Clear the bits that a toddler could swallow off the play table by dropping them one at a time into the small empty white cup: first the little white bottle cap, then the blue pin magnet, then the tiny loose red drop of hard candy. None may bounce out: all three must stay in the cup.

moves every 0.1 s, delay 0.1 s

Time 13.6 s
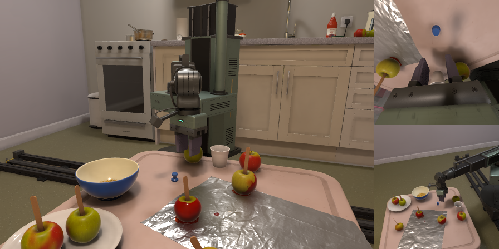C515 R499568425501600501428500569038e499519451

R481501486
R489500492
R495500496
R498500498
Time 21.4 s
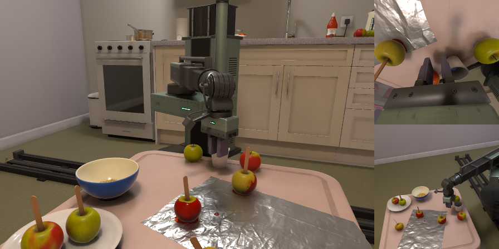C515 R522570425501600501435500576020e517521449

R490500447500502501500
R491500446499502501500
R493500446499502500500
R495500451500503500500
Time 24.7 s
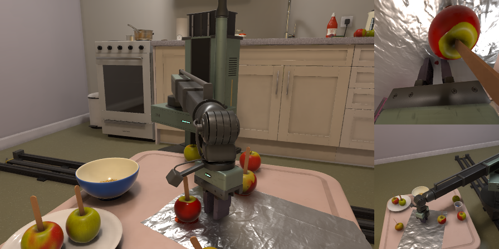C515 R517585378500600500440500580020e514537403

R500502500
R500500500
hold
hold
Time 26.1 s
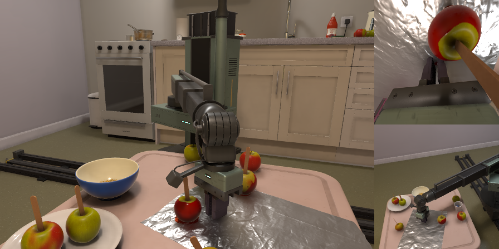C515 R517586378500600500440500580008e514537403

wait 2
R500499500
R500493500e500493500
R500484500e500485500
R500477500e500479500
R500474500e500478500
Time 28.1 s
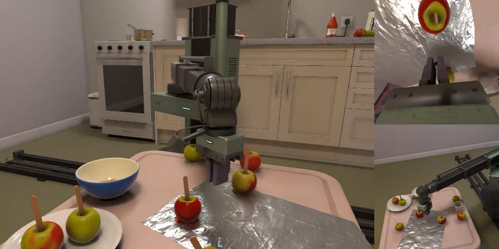C515 R518569387500600500440500580008e514521412

R504500554
R504500555
R505500554
R506500554
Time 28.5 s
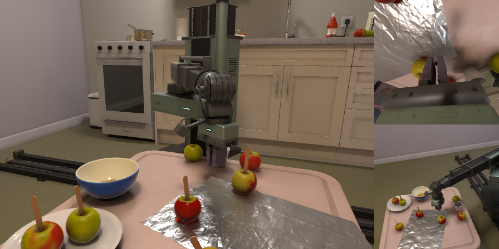C515 R519569411500600500440500580008e515521436

R507500553
R509500549
R510500543
R509500532
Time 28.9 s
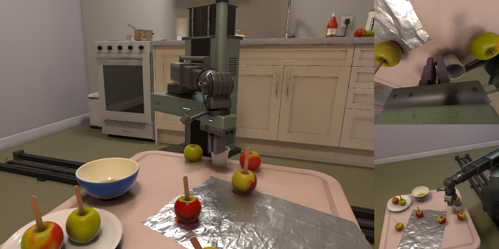C515 R522569434500600500440500580008e517521459

R507500522
R504500513
R503500506
R502500502
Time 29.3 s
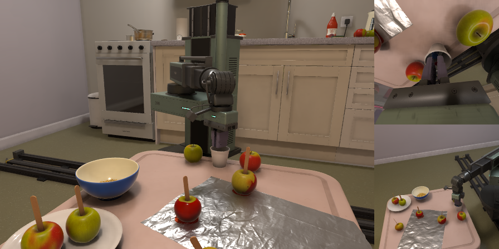C515 R525569445500600500440500580008e520521470

hold
hold
hold
R500500500500500500528
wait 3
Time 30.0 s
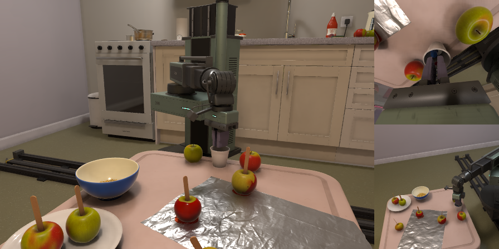C515 R526569446500600500440500580008e520521470

hold
hold
hold
hold
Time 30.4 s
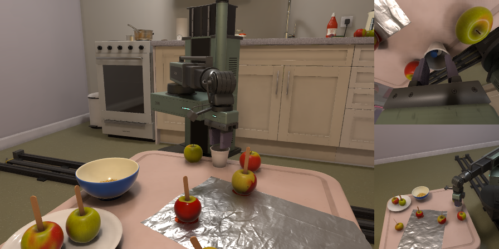C515 R526569445500600500440500580036e520521470

hold
R500496500e500496500
R500488500e500488500
R500480500e500481500
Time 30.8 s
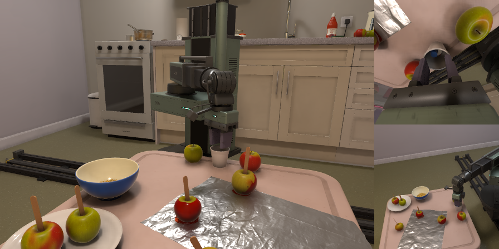C515 R526569445500600500440500580036e520520470

R500474500e500478500
R500472500e500478500
R500472500e500478500
R500474500e500479500
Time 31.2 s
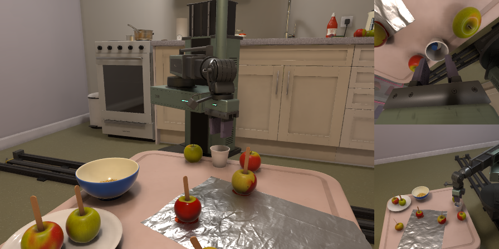C515 R526560445500600500440500580036e520511470

R500480500e500480500
hold
hold
hold
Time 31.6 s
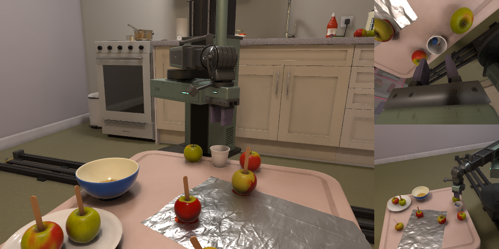C515 R526552446500600500440500580036e520503470

hold
hold
hold
hold
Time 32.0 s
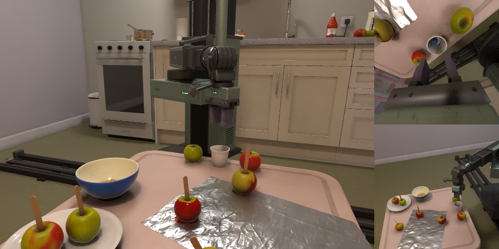C515 R526552445500600500440500580036e520503470

hold
hold
hold
hold
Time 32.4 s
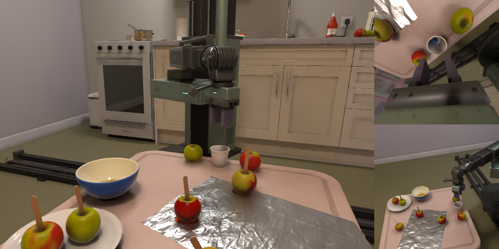C515 R526552445500600500440500580036e520503470

done
